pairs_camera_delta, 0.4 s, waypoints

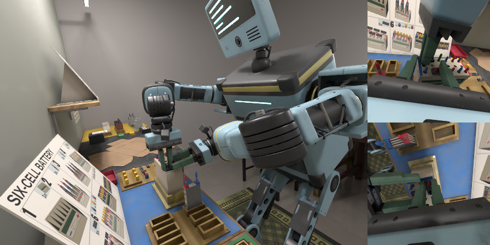R -58 149 605, 9 97 21, -89 18 -41, 14. L -32 137 617, -93 36 -12, -21 -22 95, 50. Base. Camera 408, -10 -97 -22

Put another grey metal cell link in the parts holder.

R: position x=-2 y=-7 z=-2 rotation rx=+0.1 ry=+0.0 rz=-0.2 grip=-13 | L: position x=+3 y=+13 z=+2 rotation rx=-1.4 ry=+1.0 rz=-2.8 | base forward=+0 left=+0 turn_left=+0.0
